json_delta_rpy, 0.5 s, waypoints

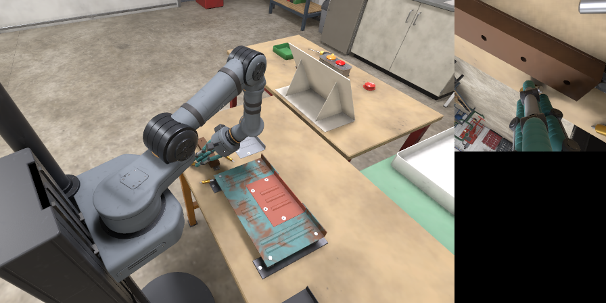R 376 236 27, -50 50 -71, 52 -48 -71, 17. Base. Camera 29 -405 802, 44 55 -71, 78 -62 -1

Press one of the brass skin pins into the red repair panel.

{"arm": {"position": {"x": 0.3, "y": 1.0, "z": -7.6}, "rotation": {"roll": -0.1, "pitch": -0.1, "yaw": -0.1}, "grip": 0.00}, "base": {"forward": -0.1, "left": -0.6, "turn_left": 0.0}}
